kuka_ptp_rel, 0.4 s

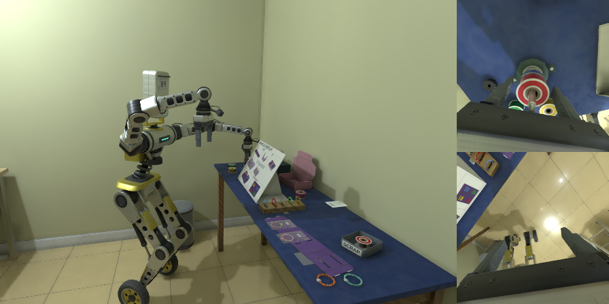R joints 140 34 -124 70 -52 103 -152, 475 -259 363, 0 0 -100, 0 -100 0, 110. L joints 103 63 -116 59 -78 81 -4, 481 530 85, 0 0 -100, 3 -100 0, 78. Torso joints 332. Base. Camera 943 -1330 589, -31 92 -23, 95 32 1

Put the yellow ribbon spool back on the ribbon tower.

R: PTP_REL {A1 0.02, A2 0.04, A3 0.00, A4 0.05, A5 -0.01, A6 -0.01, A7 0.01}
L: PTP_REL {A1 1.24, A2 0.12, A3 0.26, A4 0.15, A5 -0.31, A6 1.39, A7 1.60}
